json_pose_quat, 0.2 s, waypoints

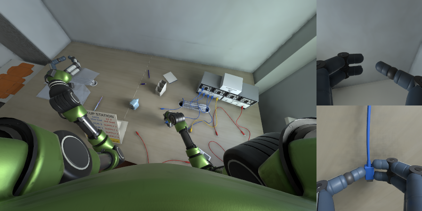R 407 -87 770, -4 7 -100, -87 -49 0, 11, tips 0 -14 128, 12 13 130, -12 14 130. L 553 421 1313, 99 -9 13, 8 99 11, 20, tips 0 19 129, 12 -18 130, -12 -18 130. Base. Head 0 62. Camera 112 -14 1654, 46 1 -89, 0 -100 -1
{"right": {"position": [0.407, -0.087, 0.770], "rotation": [0.018, -0.862, 0.506, 0.036], "gripper": 0.011, "thumb": [0.000, -0.014, 0.128], "index": [0.012, 0.013, 0.130], "middle": [-0.012, 0.014, 0.130]}, "left": {"position": [0.553, 0.421, 1.313], "rotation": [0.753, 0.069, 0.655, 0.008], "gripper": 0.020, "thumb": [0.000, 0.019, 0.129], "index": [0.012, -0.018, 0.130], "middle": [-0.012, -0.018, 0.130]}, "base": [0.000, 0.000, 0.000], "head": [-0.001, 1.081]}

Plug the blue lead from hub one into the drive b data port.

{"right": {"position": [0.409, -0.112, 0.816], "rotation": [-0.012, -0.881, 0.472, 0.019], "gripper": 0.000, "thumb": [0.000, -0.008, 0.125], "index": [0.012, 0.008, 0.127], "middle": [-0.012, 0.009, 0.127]}, "head": [-0.002, 1.081]}
